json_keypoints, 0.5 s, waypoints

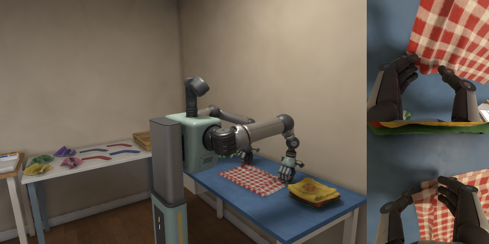R 624 -187 872, -16 -1 -99, -99 2 16, 42, tips 0 -31 145, 23 29 147, 0 29 147, -23 29 147. L 625 168 872, -16 0 -99, -95 -29 15, 42, tips 0 31 145, 23 -28 147, 0 -29 147, -23 -29 147. Base. Camera -630 -1044 1559, 51 84 -21, 85 -53 -5
{"right": {"points": [643.6, -186.2, 990.7, 654.6, -187.6, 867.3, 593.7, -186.5, 877.3], "thumb": [0.0, -30.7, 145.3], "index": [23.0, 28.7, 146.6], "middle": [0.0, 28.7, 146.7], "ring": [-23.0, 28.6, 146.8]}, "left": {"points": [643.5, 167.8, 991.0, 595.6, 159.2, 877.1, 653.8, 176.8, 867.9], "thumb": [0.0, 30.7, 145.1], "index": [23.0, -28.3, 146.9], "middle": [0.0, -28.5, 146.8], "ring": [-23.0, -28.6, 146.8]}, "base": [0.0, 0.0, 0.000]}

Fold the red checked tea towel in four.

{"right": {"points": [648.8, -190.7, 1016.2, 681.8, -192.8, 896.7, 619.4, -191.7, 895.8], "thumb": [0.0, -30.8, 145.3], "index": [23.0, 29.4, 146.5], "middle": [0.0, 29.5, 146.6], "ring": [-23.0, 28.5, 146.7]}, "left": {"points": [649.2, 184.5, 1015.6, 621.1, 182.1, 895.0, 682.1, 185.6, 896.2], "thumb": [0.0, 30.1, 145.1], "index": [23.0, -28.6, 146.9], "middle": [0.0, -28.3, 146.6], "ring": [-23.0, -28.6, 146.7]}, "base": [0.0, 0.4, 0.000]}
